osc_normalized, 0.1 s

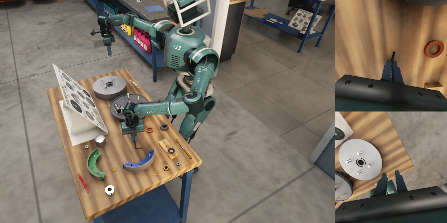R 385 -358 204, -1 1 -100, -33 -95 -1, 22. L 502 269 12, -1 0 -100, -95 31 0, 4. Base. Camera 767 1065 947, -38 -64 -67, -87 50 1

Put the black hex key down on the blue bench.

[0.000, 0.000, 0.000, 0.000, 0.000, 0.000, 0.59, -0.001, -0.003, -0.001, 0.004, -0.004, -0.002, 0.67, 0.000, 0.000, 0.000]
